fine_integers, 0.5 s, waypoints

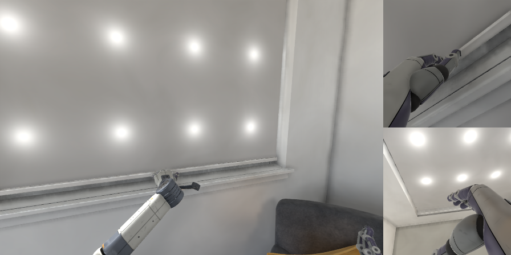R 525 -371 1152, 39 -38 84, 57 81 11, 96, tips 15 -12 123, 21 106 124, 4 106 125, -13 107 122, -28 104 102. L 795 271 1089, 56 31 -77, -68 -37 -64, 17, tips 69 -88 86, 30 -116 117, 6 -124 124, -19 -116 119, -43 -99 102. Base. Head 11 7. Camera 141 18 1452, 97 20 -12, 20 -98 0
52470,-37050,115193,2757,5137,-5660,9600,1495,-1205,12306,2112,10568,12423,395,10636,12531,-1254,10672,12161,-2815,10438,10221,79521,27124,108949,-21571,12803,-4577,1726,6865,-8780,8615,3035,-11638,11694,552,-12373,12403,-1895,-11626,11873,-4279,-9883,10224,0,0,0,2005,1210

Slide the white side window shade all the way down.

52410,-37053,115232,2759,5129,-5660,9600,1492,-1200,12307,2112,10562,12425,393,10631,12533,-1256,10666,12164,-2815,10434,10224,79245,27013,105539,-21842,12914,-4362,1438,6867,-8779,8611,2942,-10955,11996,550,-12390,12395,-1904,-11286,11969,-4281,-9839,10194,-23,-11,0,2011,1210
